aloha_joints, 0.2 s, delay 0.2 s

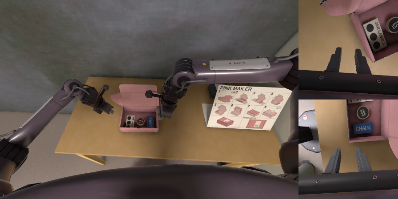R joints 93 38 -108 113 -62 -1 -102, 410 -76 251, 0 21 -98, 100 -8 -1, 30. L joints 33 42 -42 88 -75 -35 -105, 510 211 152, 19 -16 -97, -56 -83 2, 27. Torso joints 923. Base. Camera 127 -4 803, 57 -4 -82, -7 -100 0
[0.584, 0.727, -0.726, 1.539, -1.303, -0.611, -1.828, 0.25, 1.619, 0.667, -1.885, 1.977, -1.090, -0.025, -1.776, 0.27, 0.923, 0.000, 0.000, 0.000]

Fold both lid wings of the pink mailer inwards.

[0.655, 0.755, -0.724, 1.430, -1.306, -0.428, -2.174, 0.25, 1.639, 0.648, -1.889, 1.718, -1.101, 0.106, -1.983, 0.27, 0.923, 0.000, 0.000, 0.000]
